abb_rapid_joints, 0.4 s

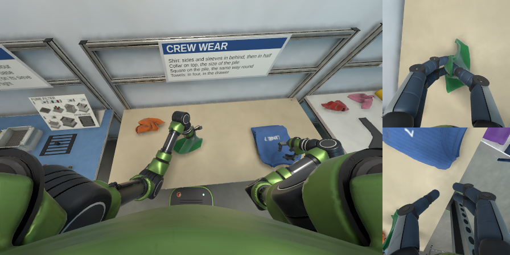R joints 61 8 104 43 -109 103, 347 -553 1088, 0 0 -100, -85 -53 0, 26, tips 0 -22 146, 12 21 147, -12 21 146. L joints -23 8 97 25 -110 36, 505 -12 1041, 41 -22 -89, -90 -24 -36, 0, tips 0 10 144, 12 -3 146, -12 -2 145. Torso joints 839. Base. Head 0 60. Camera 99 -2 1828, 49 0 -87, 0 -100 0
T_ROB_R: MoveAbsJ [61.1,8.1,104.4,42.9,-108.7,102.7], vmax, fine, tool0;
T_ROB_R: g_MoveTo 25.5;
T_ROB_R: Set_thumb [0.0,-21.9,145.5];
T_ROB_R: Set_index [11.5,20.7,146.5];
T_ROB_R: Set_middle [-11.5,20.8,146.5];
T_ROB_L: MoveAbsJ [-22.8,7.7,96.8,25.2,-110.2,35.7], vmax, fine, tool0;
T_ROB_L: g_MoveTo 0.0;
T_ROB_L: Set_thumb [0.0,10.1,143.8];
T_ROB_L: Set_index [11.5,-2.9,145.7];
T_ROB_L: Set_middle [-11.5,-1.7,145.3];
Set_torso [839.4];
Set_base [0.0,0.0,0.0];
Set_head [0.0,60.2];

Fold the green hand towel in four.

T_ROB_R: g_MoveTo 25.3;
T_ROB_R: Set_thumb [0.0,-22.3,145.5];
T_ROB_R: Set_index [11.5,21.1,146.4];
T_ROB_R: Set_middle [-11.5,21.3,146.3];
T_ROB_L: MoveAbsJ [-25.6,5.5,97.8,13.9,-111.8,17.8], vmax, fine, tool0;
T_ROB_L: Set_thumb [0.0,-20.8,123.3];
T_ROB_L: Set_index [11.5,21.4,130.7];
T_ROB_L: Set_middle [-11.5,21.8,130.8];
Set_base [-0.1,0.2,0.0];
